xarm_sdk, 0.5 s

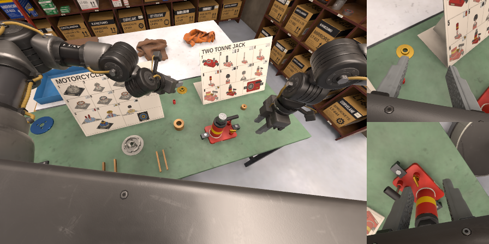R 414 -262 190, -1 12 -99, -100 6 1, 42. L 570 95 244, 73 -35 -59, -44 -90 0, 54. Base. Camera 117 7 670, 51 5 -86, 11 -99 0
right.set_servo_cartesian([414.0, -261.7, 189.9, 179.2, 7.0, -93.5])
right.set_gripper_position(325)
left.set_servo_cartesian([569.7, 95.3, 244.3, -179.5, -53.9, -26.3])
left.set_gripper_position(416)
base.move(0.0, 0.0, 0.0)

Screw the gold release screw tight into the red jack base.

finish()
